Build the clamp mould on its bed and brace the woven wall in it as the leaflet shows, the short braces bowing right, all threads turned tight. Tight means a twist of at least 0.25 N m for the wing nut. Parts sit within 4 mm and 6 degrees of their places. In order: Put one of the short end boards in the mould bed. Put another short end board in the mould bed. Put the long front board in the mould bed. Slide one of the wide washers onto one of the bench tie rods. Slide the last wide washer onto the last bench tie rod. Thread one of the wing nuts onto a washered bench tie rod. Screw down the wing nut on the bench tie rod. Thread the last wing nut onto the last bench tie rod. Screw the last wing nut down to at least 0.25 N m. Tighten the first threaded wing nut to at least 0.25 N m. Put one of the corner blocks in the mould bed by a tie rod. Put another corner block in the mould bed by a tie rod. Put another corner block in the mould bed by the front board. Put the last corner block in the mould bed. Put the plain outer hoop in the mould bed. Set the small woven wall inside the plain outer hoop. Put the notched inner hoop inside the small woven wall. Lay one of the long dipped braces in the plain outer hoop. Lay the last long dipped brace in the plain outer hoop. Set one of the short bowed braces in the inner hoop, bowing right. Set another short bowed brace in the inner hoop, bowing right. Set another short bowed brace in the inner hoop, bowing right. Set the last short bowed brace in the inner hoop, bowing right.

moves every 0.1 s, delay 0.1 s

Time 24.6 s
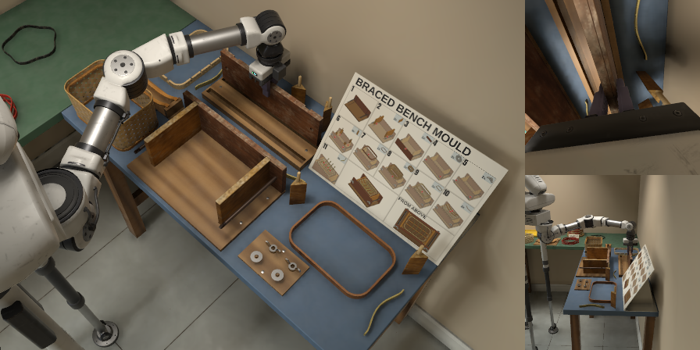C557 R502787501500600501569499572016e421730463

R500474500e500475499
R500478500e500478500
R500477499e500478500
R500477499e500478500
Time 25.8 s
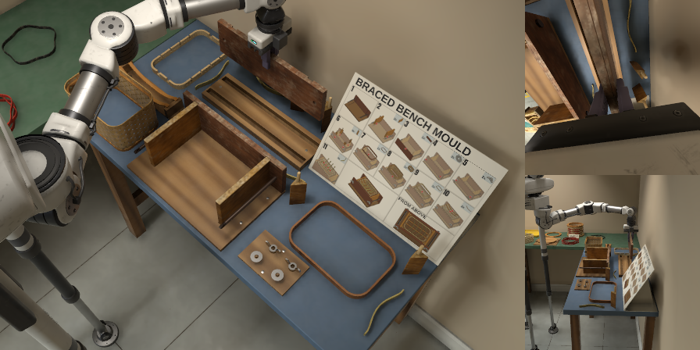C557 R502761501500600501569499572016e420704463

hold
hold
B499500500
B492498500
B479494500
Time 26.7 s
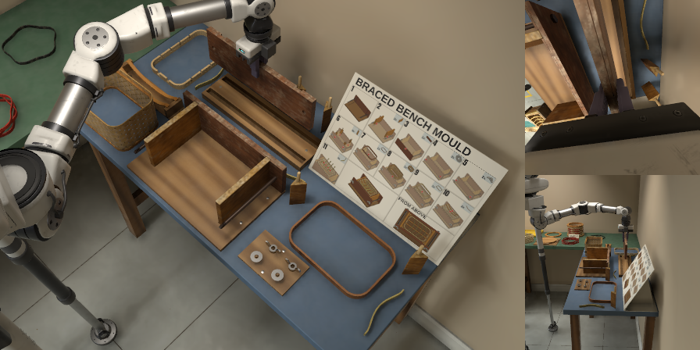C557 R493761491500600501569500572016e411704453

R500498499 B439485500
B442485500
B449486500
B458489500
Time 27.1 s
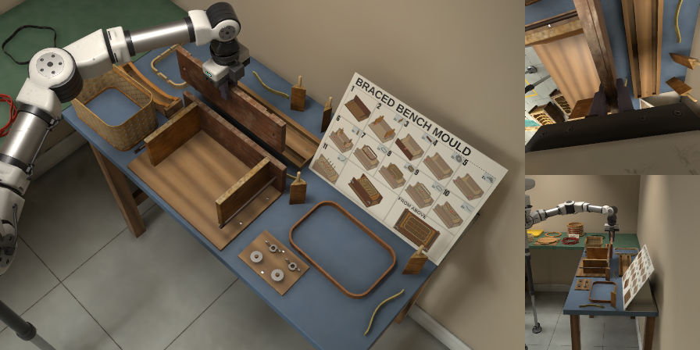C557 R475761472500600501569499573016e393704434

B470492500
B484496500
hold
hold
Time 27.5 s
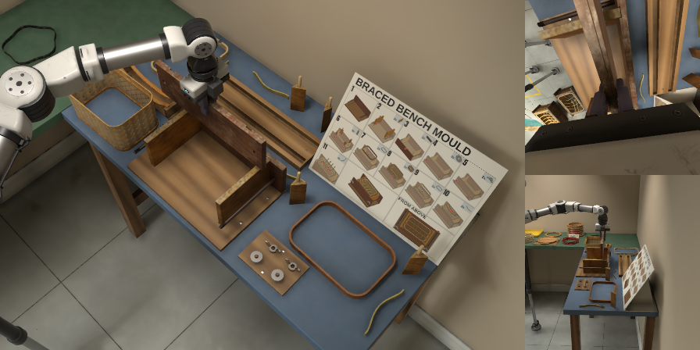C557 R465761462500600501569499573016e383704424

hold
hold
hold
hold
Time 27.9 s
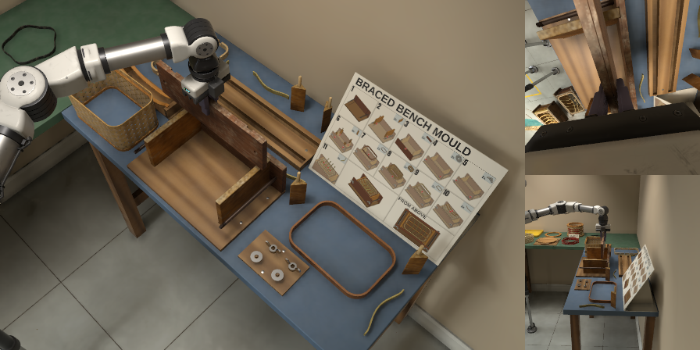C557 R465761463500600501569500573016e384704424

hold
R492494488
R482489475
R472490461
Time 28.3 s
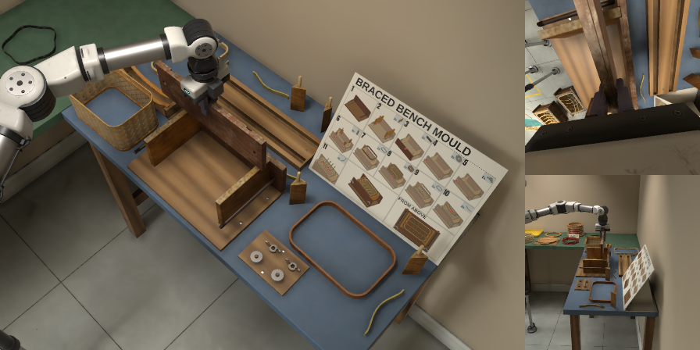C557 R464761461500600501569500573016e382703425

R466495452
R463499447
R462501446
R462505446
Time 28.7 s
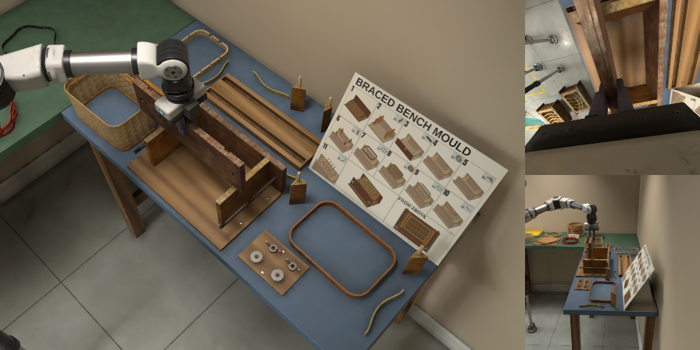C557 R451759442500600501569499573016e363697426

R466512450
R480532469
R494551489
R502558501
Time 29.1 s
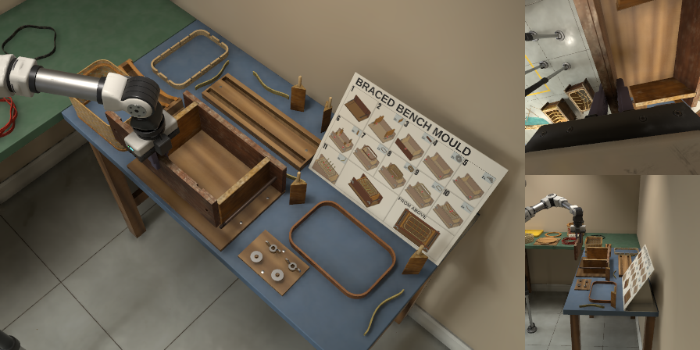C557 R439766423500600501569499573016e349695425

R504552503
R503539502
R502526501
R500513501
